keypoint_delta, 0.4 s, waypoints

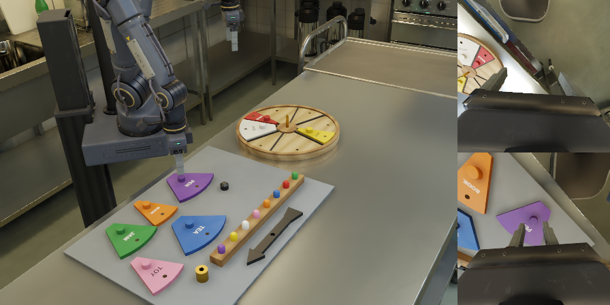R -184 754 1170, 0 100 0, -19 0 98, 36. L -23 588 1731, 0 100 0, -17 0 99, 110. Base. Camera 1666, -3 52 85, 100 6 0

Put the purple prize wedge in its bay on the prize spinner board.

R500534500 L500500500500500500500500500 B500500500
